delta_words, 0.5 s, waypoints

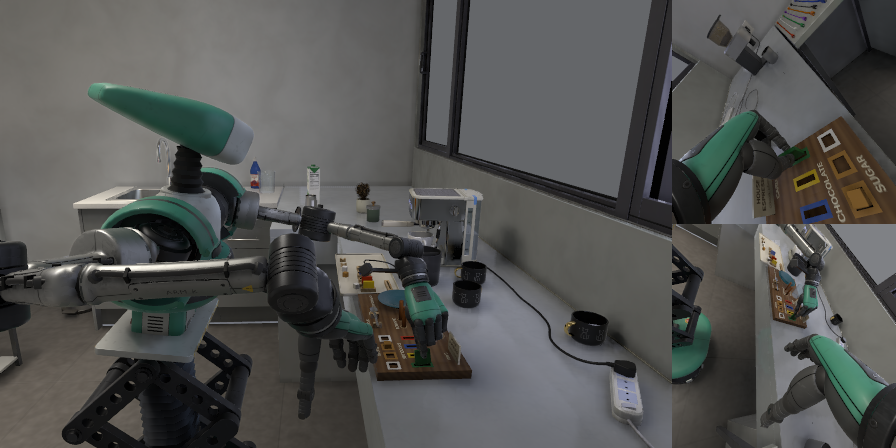R -9 354 511, 0 100 0, 45 0 89, 96, tips 15 -12 123, 21 106 124, 4 106 125, -13 107 122, -28 104 102. L 188 489 823, 14 99 -6, -13 7 99, 0, tips 16 -37 124, 16 -54 126, 6 -45 63, -10 -43 56, -22 -42 51. Base. Camera 1395, 0 25 97, 100 -1 0

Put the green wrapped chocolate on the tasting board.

R right 0t500500500i500500500r500500500 L left 1 down 6 tipleft 4t501489497i502511496m500500500r500501500l500500500 B500500500
